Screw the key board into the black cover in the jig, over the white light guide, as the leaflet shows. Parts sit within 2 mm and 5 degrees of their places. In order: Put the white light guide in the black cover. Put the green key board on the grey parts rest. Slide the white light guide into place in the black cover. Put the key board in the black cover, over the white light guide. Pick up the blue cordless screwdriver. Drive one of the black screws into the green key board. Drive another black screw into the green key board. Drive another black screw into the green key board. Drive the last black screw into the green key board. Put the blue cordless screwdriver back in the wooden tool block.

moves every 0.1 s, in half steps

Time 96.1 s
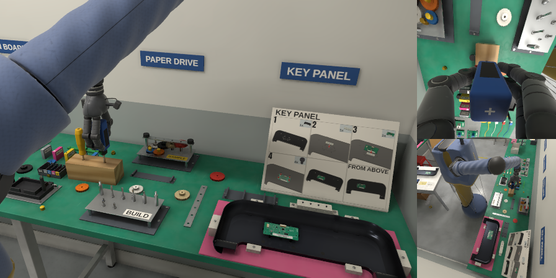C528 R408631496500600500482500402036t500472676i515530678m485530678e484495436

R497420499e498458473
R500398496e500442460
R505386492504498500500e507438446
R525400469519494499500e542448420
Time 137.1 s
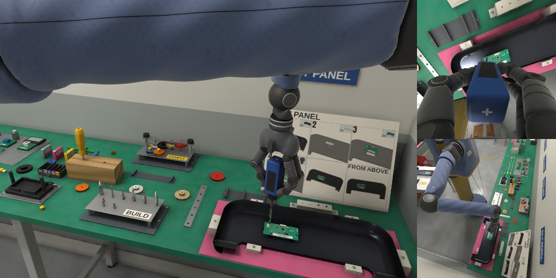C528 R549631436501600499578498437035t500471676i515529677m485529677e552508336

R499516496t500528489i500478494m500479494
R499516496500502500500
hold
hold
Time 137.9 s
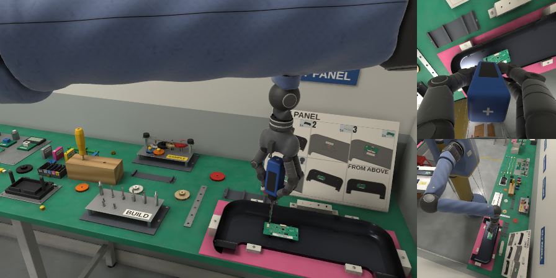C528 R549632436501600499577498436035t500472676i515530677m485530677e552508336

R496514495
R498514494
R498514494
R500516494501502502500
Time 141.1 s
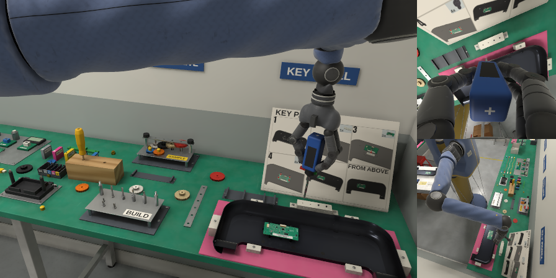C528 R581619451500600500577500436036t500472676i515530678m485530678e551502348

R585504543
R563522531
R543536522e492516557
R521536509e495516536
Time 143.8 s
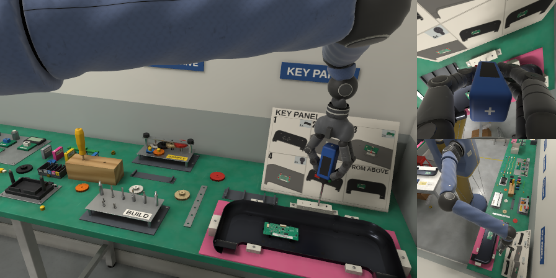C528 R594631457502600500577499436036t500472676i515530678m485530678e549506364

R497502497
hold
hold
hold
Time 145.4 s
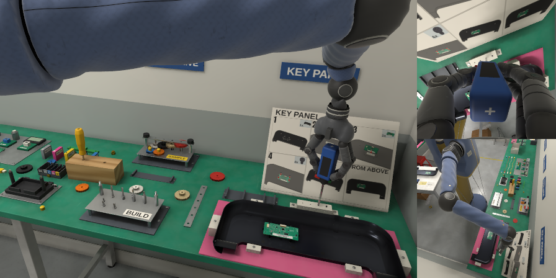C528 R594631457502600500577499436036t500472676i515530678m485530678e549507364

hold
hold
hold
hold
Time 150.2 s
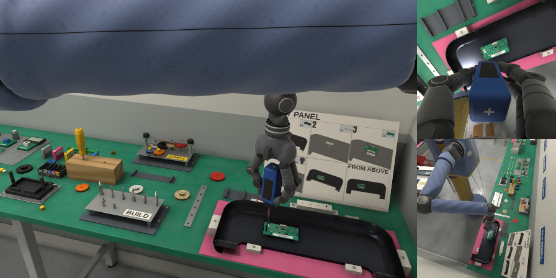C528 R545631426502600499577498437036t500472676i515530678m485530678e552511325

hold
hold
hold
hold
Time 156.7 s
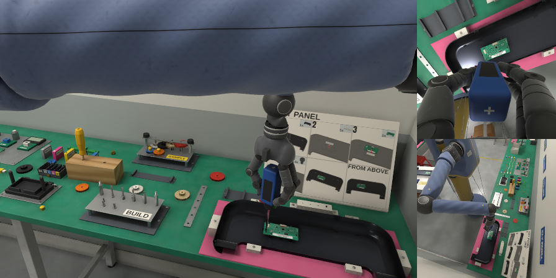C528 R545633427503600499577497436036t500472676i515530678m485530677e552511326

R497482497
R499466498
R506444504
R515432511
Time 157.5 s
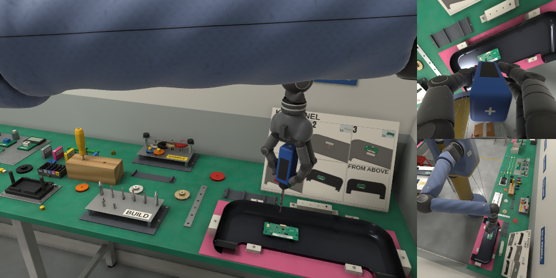C528 R558619433502600499576498435036t500472676i515530678m485530678e552507329

R598496550502498499500e499484565
R598494548e498490567
R598494550e496486572
R597494551
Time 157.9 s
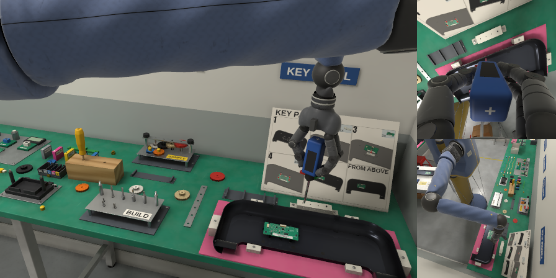C528 R579619444501600500577499436036t500472676i515530678m485530678e551503343

R592498551
R584504545
R564522533501498497500
R542536520
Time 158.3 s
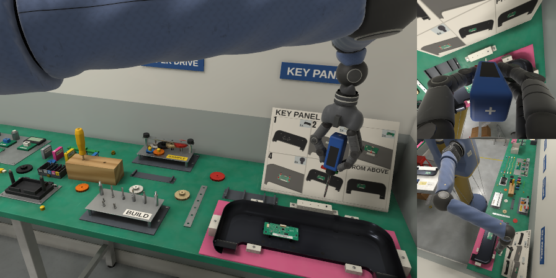C528 R597621454501600500577499436036t500472676i515530678m485530678e549503359

R520536507501500497500
R504526500
R497512499
R497502499
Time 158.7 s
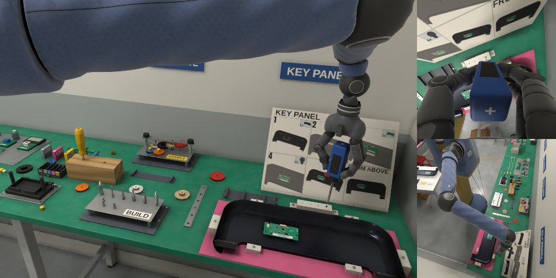C528 R600628455501600500577499436036t500472676i515530678m485530678e549506363

hold
R497496499
hold
hold
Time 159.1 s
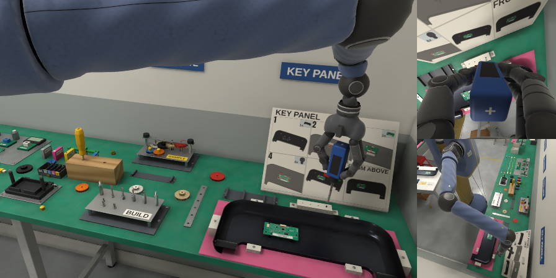C528 R600628455502600500577499436036t500472676i515530678m485530678e549507363

hold
R495496498
R493498498
R494500500
R496500500
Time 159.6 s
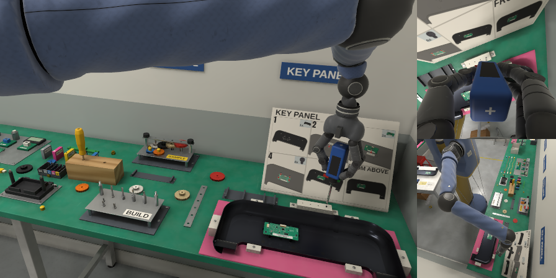C528 R600629455502600501577499436036t500472676i515530678m485530678e549507363

R497500499
R497498497
R497498497
hold
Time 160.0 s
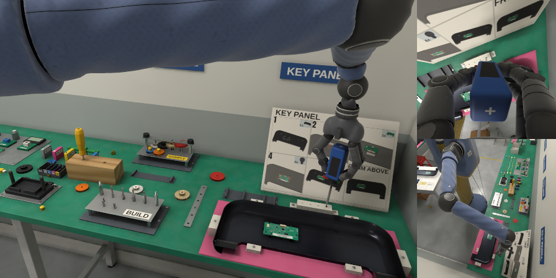C528 R600630455502600501577499436036t500472676i515530678m485530678e549507363

R497498499
R496498500
hold
R497498497
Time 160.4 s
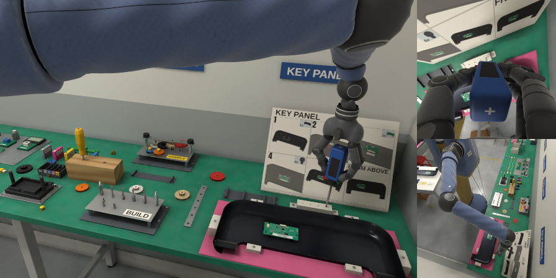C528 R600631455502600500577499436036t500472676i515530678m485530678e549508363

R497498497
R497498499
R497498499i500477492m500478493
hold
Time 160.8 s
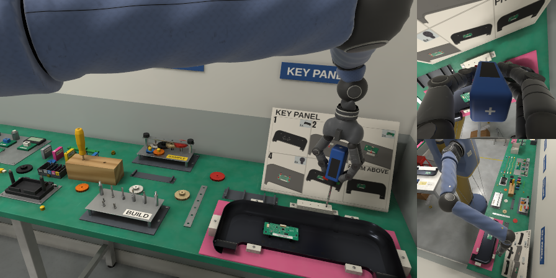C528 R600631455502600500577499436036t500472676i515530678m485530678e549508363

hold
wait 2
R496486500
R495474498
R495460498
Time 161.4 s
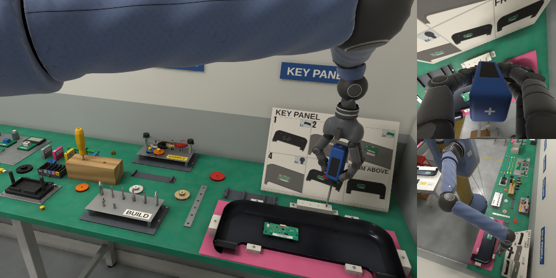C528 R600630455502600500577499436036t500472676i515530678m485530678e549507363

R491452493
R479446484
R463448469e504480466
R442462456
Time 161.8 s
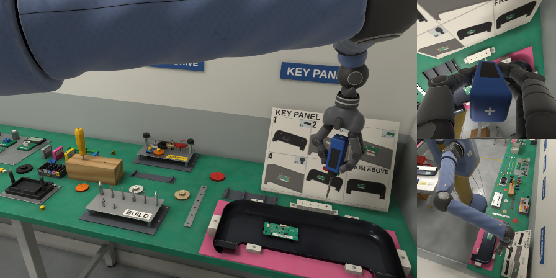C528 R596620452502600501577499436036t500472676i515530678m485530678e550503356

R424480441
R416492436498498501500
R413496435
R416502438
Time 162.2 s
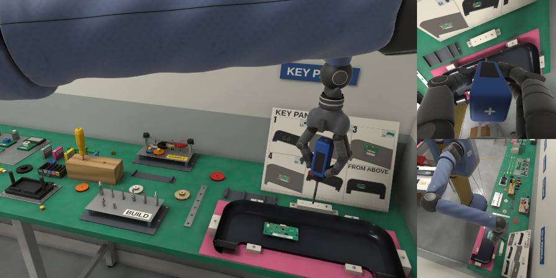C528 R580618440503600500578498437036t500472676i515530678m485530678e552505338

R424512441
R445526457
R464538473e500508494
R482538487e500504506
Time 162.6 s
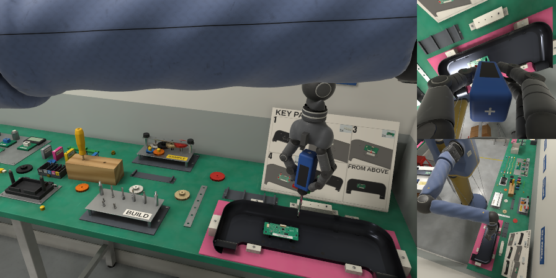C528 R568624431503600500578498437036t500472676i515530678m485530678e552508328

R492524497498500501500e501504513
R496512500
R496502500
hold
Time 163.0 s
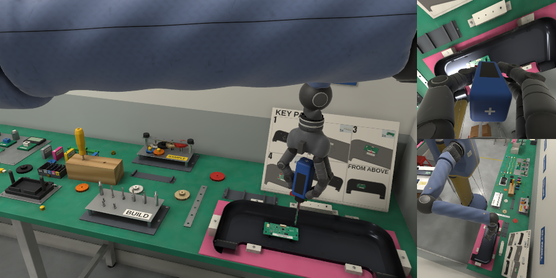C528 R568629430502600499578498437036t500472676i515530678m485530678e552509329

hold
hold
hold
hold
R497498499
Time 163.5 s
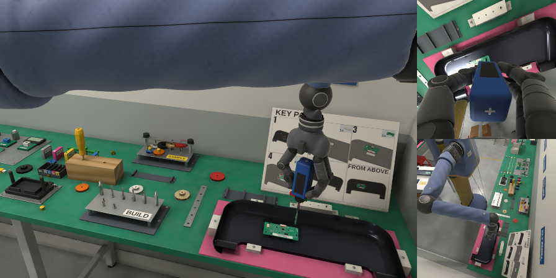C528 R567629430502600499578498437036t500472676i515530678m485530678e552509329

R499500496
R499500496
R499500496
R497500499
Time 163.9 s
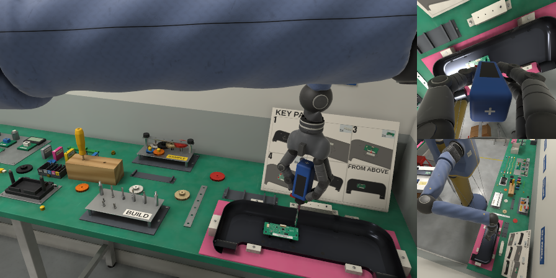C528 R568630430502600499578498437036t500472676i515530678m485530678e552509329

R497500499
R497498499
R497498499
R497498499
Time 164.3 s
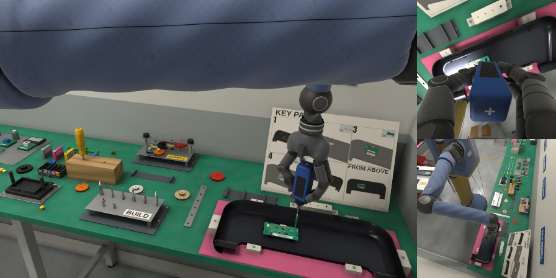C528 R568631430502600499578498437036t500472676i515530678m485530678e552510329

R497498499
R497498499
hold
R497496497
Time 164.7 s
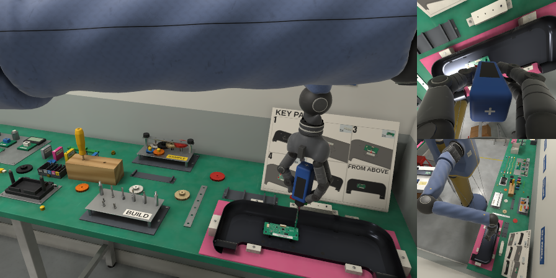C528 R568632430502600499578498437036t500472676i515530678m485530678e552510329

hold
hold
hold
R496482500
R498468501
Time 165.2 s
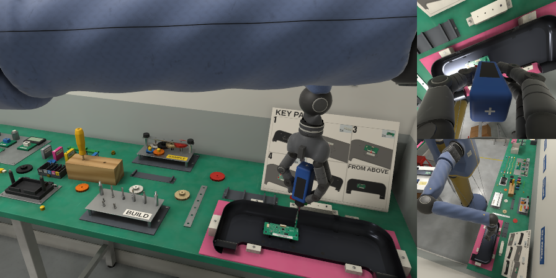C528 R568631430502600499578498437036t500472676i515530678m485530678e552510329

R501450504
R507440508
R523444521
R541454536
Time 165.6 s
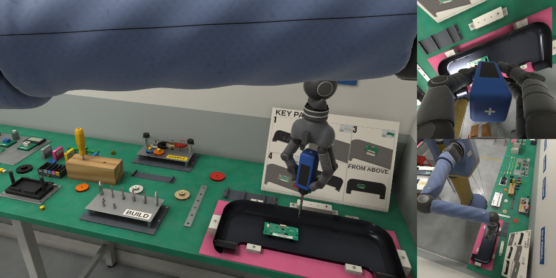C528 R570621432502600500578498437036t500472676i515530678m485530678e552508329

R558474551
R571488556e497480587
R577494563e493478595
R577496563
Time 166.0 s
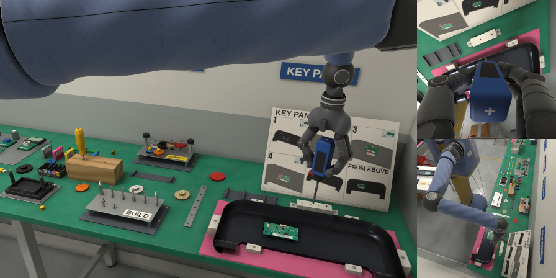C528 R585618444501600499578498437036t500472676i515530678m485530678e551503345

R569502557
R559510548
R543524533
R524536519
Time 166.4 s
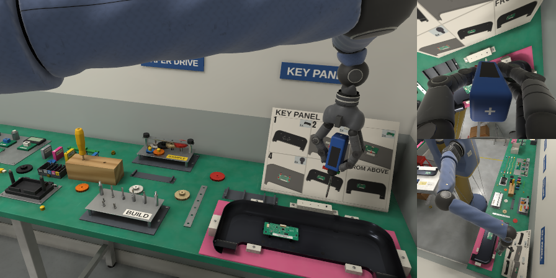C528 R598622455501600499578498437036t500472676i515530678m485530678e549503362

R509532507
R503520501
R497508497
hold
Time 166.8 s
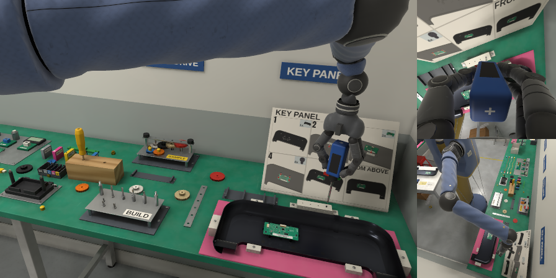C528 R600628456502600499578498437036t500472676i515530678m485530678e549506364

R496496500
R497496499
R497496499
hold
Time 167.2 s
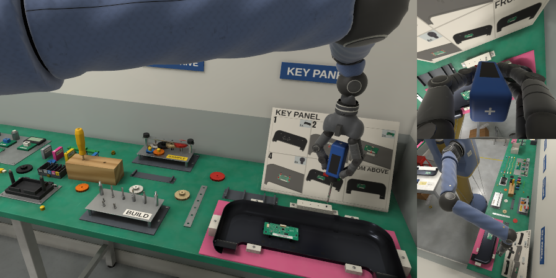C528 R600628456502600499578498437036t500472676i515530678m485530678e549506364

hold
R497496497
R497498497
R497500497
R497500497
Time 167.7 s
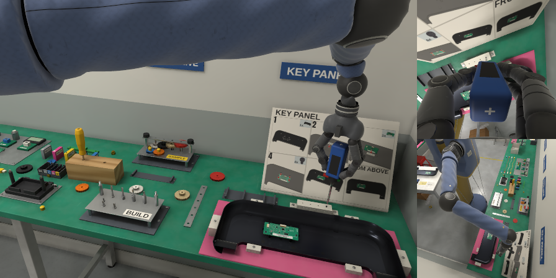C528 R600629456502600499578498437036t500472676i515530678m485530678e549507364

R497500497
R495500498
hold
R497496499
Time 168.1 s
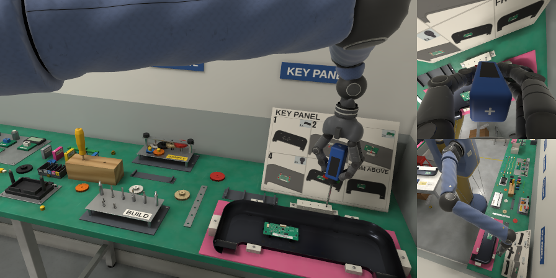C528 R600630456502600499578498437036t500472676i515530678m485530678e549507364

R497496499
R497498499
R497498497
R497498497
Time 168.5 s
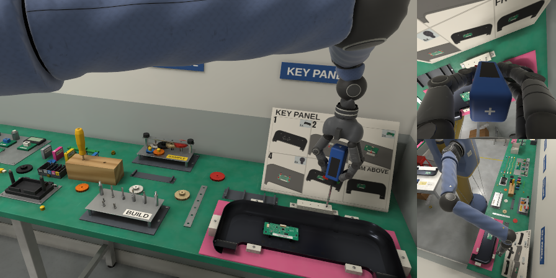C528 R600631456502600499578498437036t500472676i515530678m485530678e549507365

hold
R497498499
hold
R496498500
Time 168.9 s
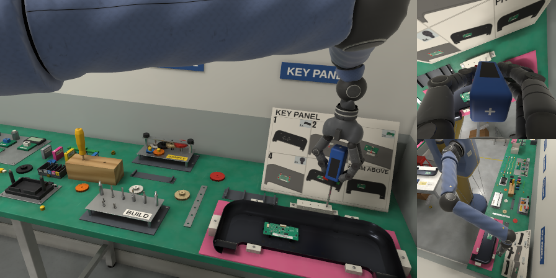C528 R600631456502600499578498437036t500472676i515530678m485530678e549508365

hold
R497500497
hold
hold
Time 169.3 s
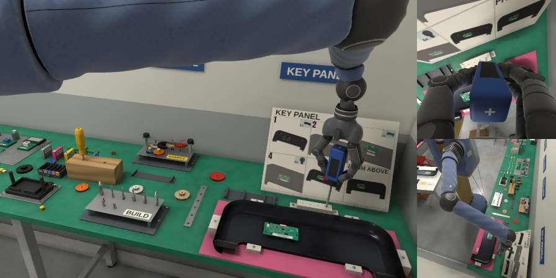C528 R600631456502600499578498437036t500472676i515530678m485530678e549508365

hold
hold
hold
Rt500526490i500477492m500477493
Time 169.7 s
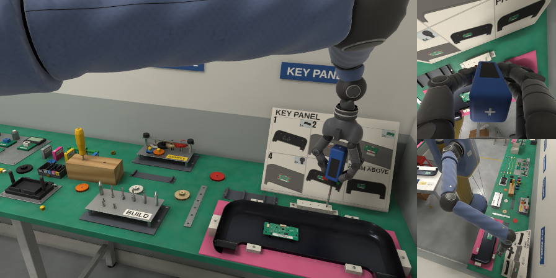C528 R600631456502600499578498437036t500472676i515530678m485530678e549508365

hold
hold
hold
hold
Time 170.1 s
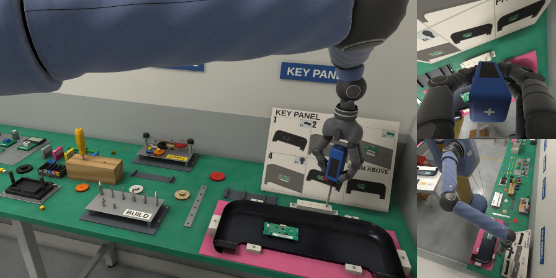C528 R600631456502600499578498437036t500472676i515530678m485530678e549508365

hold
hold
hold
hold
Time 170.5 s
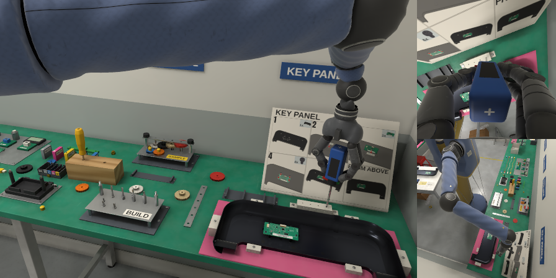C528 R600631456502600499578498437036t500472676i515530678m485530678e549508365

hold
hold
hold
hold
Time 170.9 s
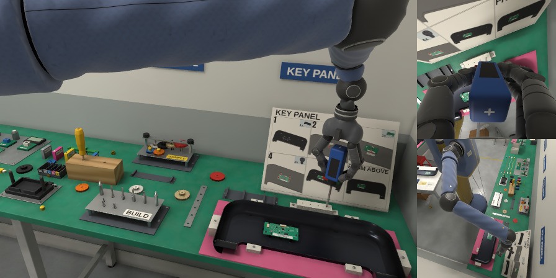C528 R600631456502600499578498437036t500472676i515530678m485530678e549508365

hold
hold
R497498499
R497496499
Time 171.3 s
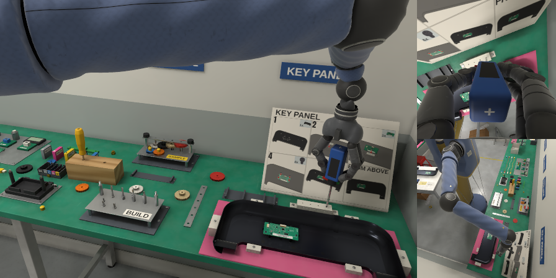C528 R600631456502600499578498437036t500472676i515530678m485530678e549508365

R497494497
R495490498
R495488498
R496484500
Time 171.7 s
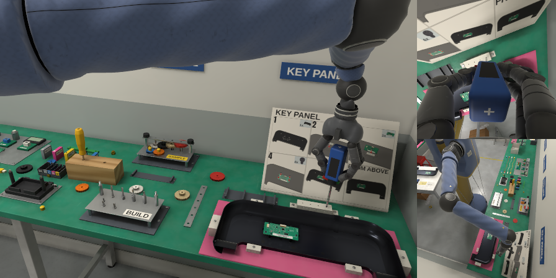C528 R600631456502600499578498437036t500472676i515530678m485530678e549508364

R497484499
R497482499
R497482499
R497482499
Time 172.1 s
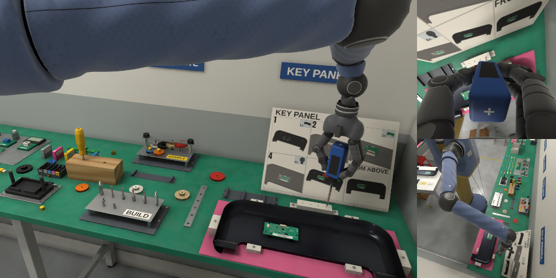C528 R600628456502600499578498437036t500472676i515530678m485530678e549507364

R497482499
R497482499
R496484500
hold
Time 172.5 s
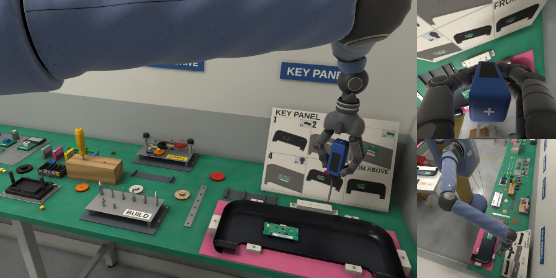C528 R600626456502600499578498437036t500472676i515530678m485530678e549506364

hold
hold
R497482497
R491468493
R476458481
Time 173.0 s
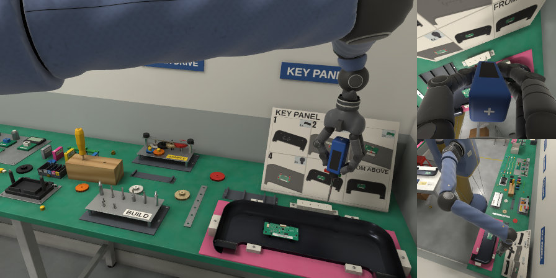C528 R599623455502600499578498437036t500472676i515530678m485530678e549505362

R457460467e505486464
R438470451e508490443
R423482439
R417492433499500503500
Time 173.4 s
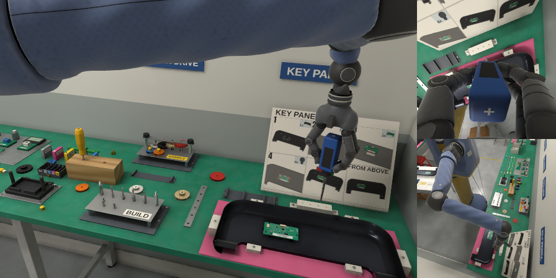C528 R588618446503600500578497437036t500472676i515530678m485530678e551502347

R414498432
R420504441
R427512444
R446528459
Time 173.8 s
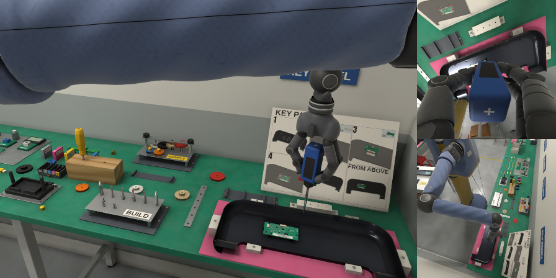C528 R572620434502600499578498437036t500472676i515530678m485530678e552507331

R466540472
R484536487e500506506
R494524496
R496508500
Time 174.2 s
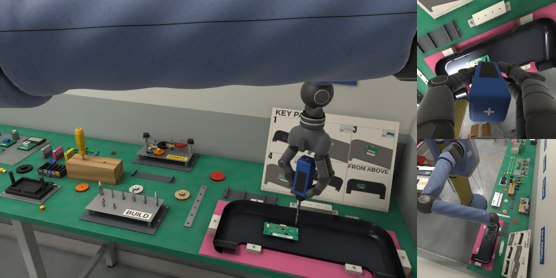C528 R568628430502600499578498437036t500472676i515530678m485530678e552509329

R497502497
R497496497
hold
hold
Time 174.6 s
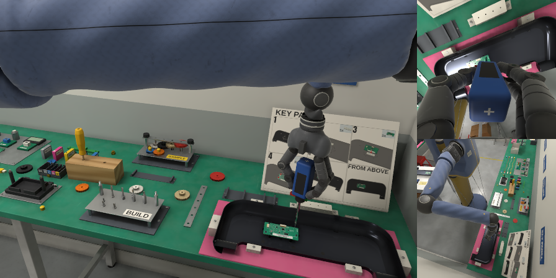C528 R568629430501600499578498437036t500472676i515530678m485530678e552509329

hold
hold
R497498499
R497500499
R497502497
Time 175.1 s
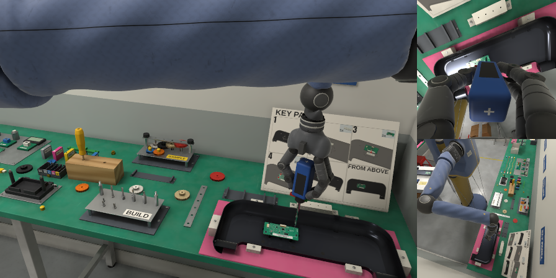C528 R568629430501600499578498437036t500472676i515530678m485530678e552509329

R497500499
R497500499
R497498499
R497498499
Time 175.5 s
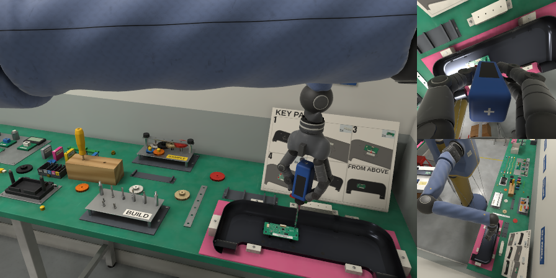C528 R568631430501600499578498437036t500472676i515530678m485530678e552509330

R497498499
R497498499
R497498497
R497500497
